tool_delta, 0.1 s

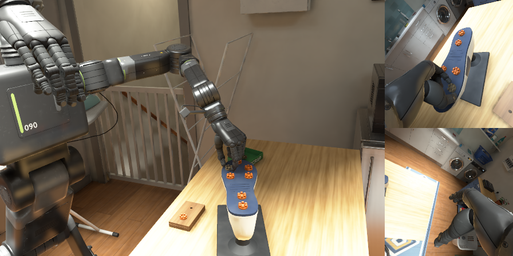R -230 121 527, 0 100 0, 78 0 -62, 96, tips 15 -12 123, 21 106 124, 4 106 125, -13 107 122, -28 104 102. L 79 462 892, 0 100 1, -63 -1 78, 15, tips 15 -26 124, 15 -68 126, 6 -43 70, -10 -40 64, -22 -40 57. Base. Camera 1480, -2 35 94, 100 6 0

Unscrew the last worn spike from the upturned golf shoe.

R500500500t500500500 L499499500500500535500t500500500i500500500m500500501r500500502l500500501
